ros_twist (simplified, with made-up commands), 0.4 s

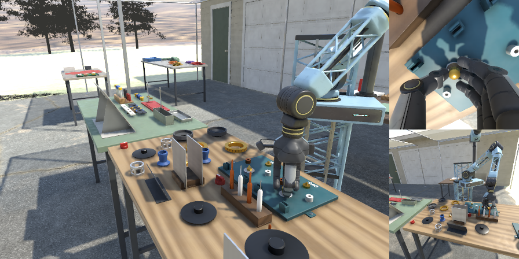R 647 -119 903, 0 0 -100, -99 -12 0, 20, tips 0 -22 175, 30 15 176, 0 21 179, -30 16 176. Base. Camera 1430 -121 1362, -88 -34 -33, -36 93 -3

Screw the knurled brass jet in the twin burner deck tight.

twist: {linear: {x: 0.001, y: 0.001, z: -0.001}, angular: {x: 0.00, y: -0.01, z: -1.46}}
gripper: {position: 0.006}
thumb: {thumb_x: 0.000, thumb_y: -0.017, thumb_z: 0.005}
index: {index_x: 0.000, index_y: -0.003, index_z: 0.000}
middle: {middle_x: 0.000, middle_y: 0.019, middle_z: 0.005}
ring: {ring_x: 0.000, ring_y: -0.003, ring_z: 0.000}
cmd_vel: {linear: {x: 0.000, y: 0.000}, angular: {z: 0.000}}
